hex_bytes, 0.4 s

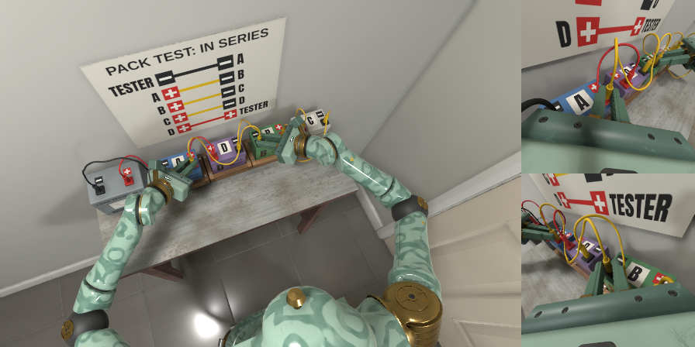R 33 790 454, -84 42 36, 39 0 92, 16. L -176 789 371, 41 42 81, 89 0 -45, 11. Base. Camera 922, 3 92 40, 100 -4 0

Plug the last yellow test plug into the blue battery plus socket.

8008027ED7FA7FC7FEBF97FB8047ED7F77F77F7BF9800800800
